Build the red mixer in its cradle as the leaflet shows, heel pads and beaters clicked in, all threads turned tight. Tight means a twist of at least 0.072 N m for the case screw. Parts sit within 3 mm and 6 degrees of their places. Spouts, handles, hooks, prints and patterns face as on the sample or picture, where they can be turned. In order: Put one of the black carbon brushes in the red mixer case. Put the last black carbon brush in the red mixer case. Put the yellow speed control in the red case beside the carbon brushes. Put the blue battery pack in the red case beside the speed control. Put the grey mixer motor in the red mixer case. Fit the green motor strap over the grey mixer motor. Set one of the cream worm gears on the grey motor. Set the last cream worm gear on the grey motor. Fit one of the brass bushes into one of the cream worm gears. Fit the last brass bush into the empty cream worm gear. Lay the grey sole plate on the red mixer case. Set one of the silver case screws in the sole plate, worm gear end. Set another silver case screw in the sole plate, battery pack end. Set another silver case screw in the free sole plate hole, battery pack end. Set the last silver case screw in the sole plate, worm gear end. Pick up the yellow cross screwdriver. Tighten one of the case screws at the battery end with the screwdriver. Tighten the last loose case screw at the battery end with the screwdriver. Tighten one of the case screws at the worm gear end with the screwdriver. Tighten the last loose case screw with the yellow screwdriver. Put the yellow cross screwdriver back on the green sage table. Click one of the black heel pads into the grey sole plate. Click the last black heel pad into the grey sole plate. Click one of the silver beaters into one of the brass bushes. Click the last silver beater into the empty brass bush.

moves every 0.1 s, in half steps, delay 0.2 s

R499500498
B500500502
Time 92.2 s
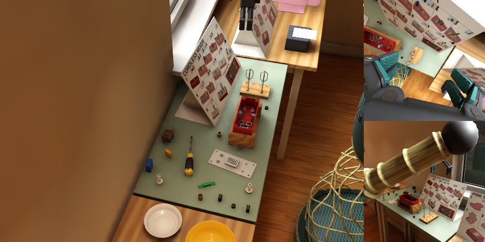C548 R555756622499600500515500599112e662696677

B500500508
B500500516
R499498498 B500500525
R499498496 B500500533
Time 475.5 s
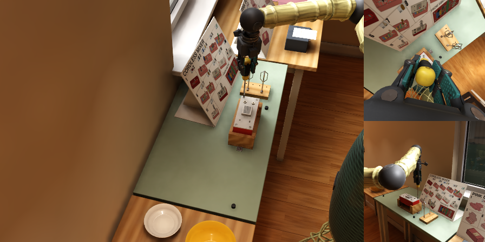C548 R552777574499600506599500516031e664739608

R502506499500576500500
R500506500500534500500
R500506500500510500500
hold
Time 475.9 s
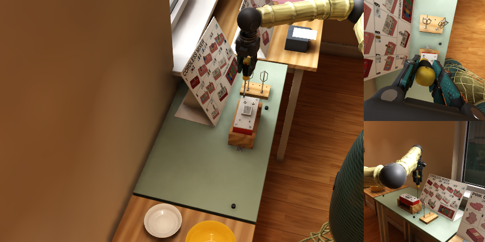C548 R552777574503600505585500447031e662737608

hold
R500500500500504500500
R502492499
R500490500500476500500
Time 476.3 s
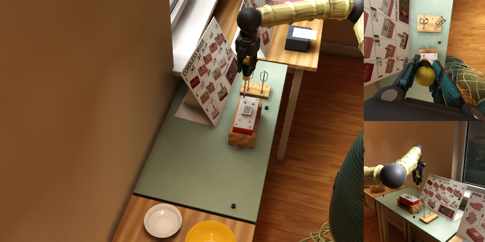C548 R552777574503600505584500446031e662737608

R499492498500432500500e503506501
R499496498500404500500e507510502
R499498498500398500500
R499498498498398501500
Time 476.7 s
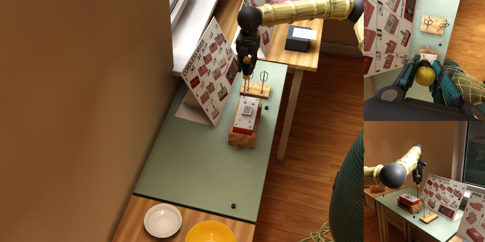C548 R552776574502600505594500465031e662738608

R499498498498398501500e509510501
R499500498500396500500
R497500499501396502500
R499500498500398500500e509510501
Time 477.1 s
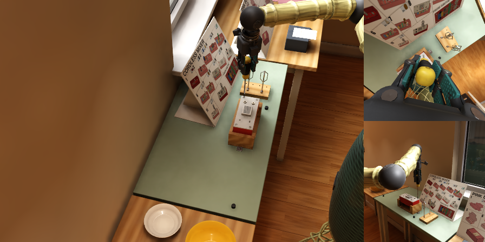C548 R552775574498600505592500539031e664739608

R501498497500398500500
R499498498498396501500
R497498499498396501500e503510501
R499500496500398500500
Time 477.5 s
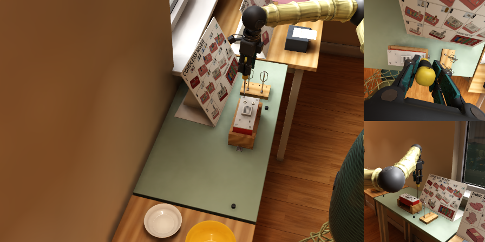C548 R552776574495600503539499592031e666741608

R499500496501398502500
R499498496501396502500
R501498497500396500500e496508501
R501498497500398500500
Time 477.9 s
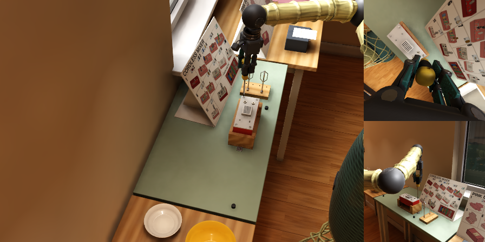C548 R551776574494600499464499593031e667742608

R500500500500398500500
R500498500500396500500e490506501
R499498498500396500500
R499500498500398500500
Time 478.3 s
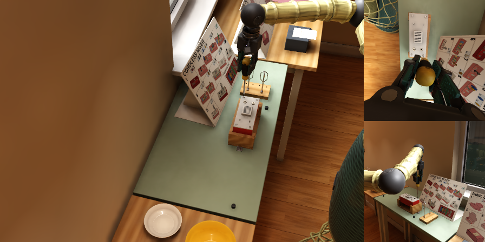C548 R551776574497600496409499542031e666743608

R502498499498398501500e492502501
R502498499498396501500
R499500498500396500500e485504501
R499500498500398500500
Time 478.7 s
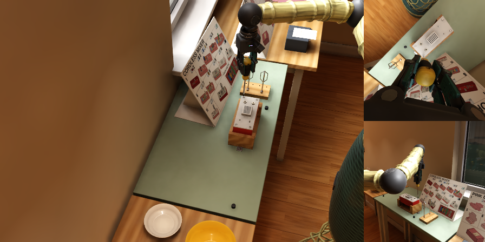C548 R552775574502600495409499458031e663744609

R499502498500412500500
R500508500500440500500
R500512500500488500500e501512502
R499508498501548502500e509510501
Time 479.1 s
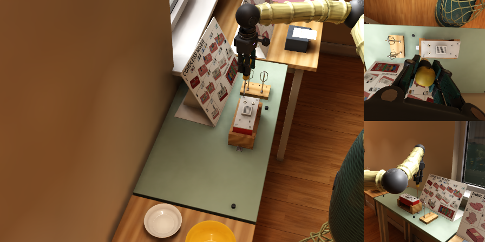C548 R552776574505600497452500413031e661744609

R499508498501590502500e513504500
R499506498500604500500e515498499
R497506499500606500500
R497506499500608500500e515500499
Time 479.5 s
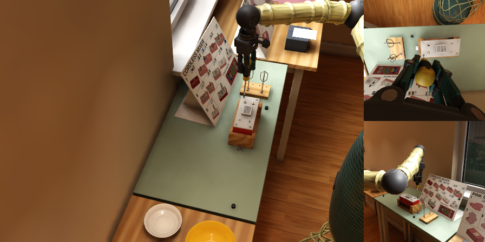C548 R552777574504600496432499426031e662745609

R497506499500608500500
R499506498501606502500e515502499
R499506498501606502500
R497506499500606500500
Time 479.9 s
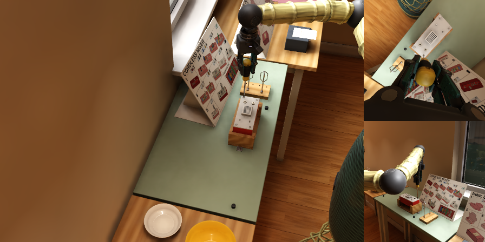C548 R552777574500600494400500505031e665744608

R497506499500606500500e508500499
R497506499502604499500
R498506501500602500500
R498506501500602500500e504502501
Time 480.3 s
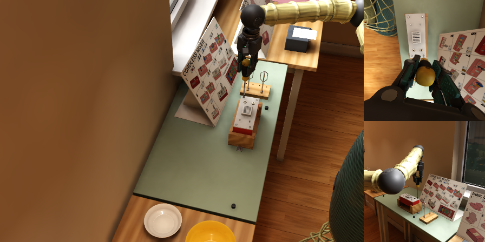C548 R551777573496600496425499566031e666743608

R500508500502602499500
R500508500502602499500
R500508500502602499500e496496499
R500508500502602499500e494500500
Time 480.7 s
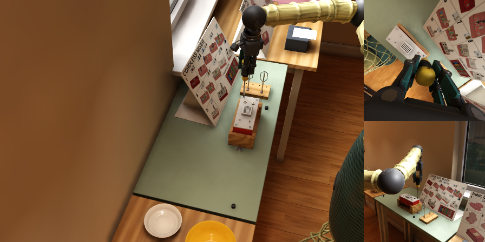C548 R551777574494600500490499599031e667742608

R500508500500602500500e494500500
R500508500500602500500e494498500
R500508500500602500500e491494499
R500508500500604500500e491494499
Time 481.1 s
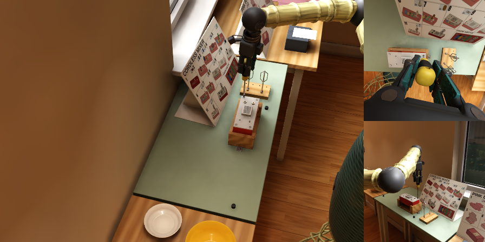C548 R551777574495600504560499580031e666741608

R500508500500606500500e491492499
R500508500500606500500e491492499
R500508500500606500500e491494499
R500508500500606500500e494500500
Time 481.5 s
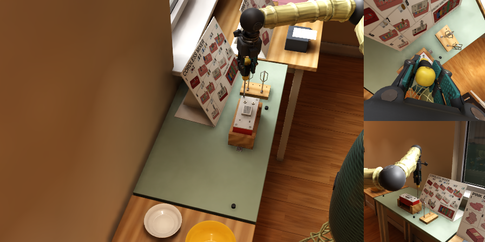C548 R552777574499600506599500517031e664739608

R500508500500580500500
R500508500500538500500
hold
hold
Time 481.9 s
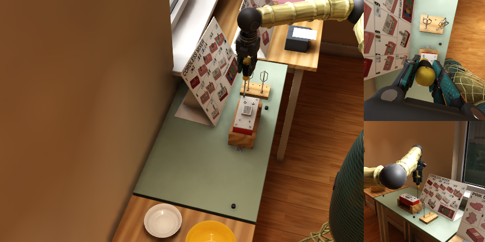C548 R552777574503600505586500449031e662738608

R500498500500506500500
R500492500500502500500
R499490498500462500500
R499492498500420500500e504502501
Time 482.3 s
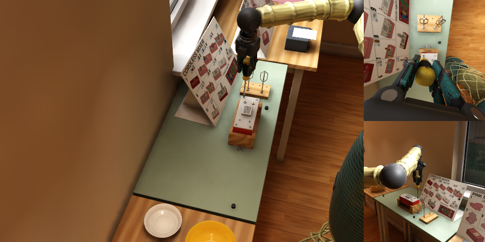C548 R552777574503600504583500445031e662738608

R499496498500402500500e507510502
R499500498500398500500
R497498499498396501500
R499498498498398501500e509510501
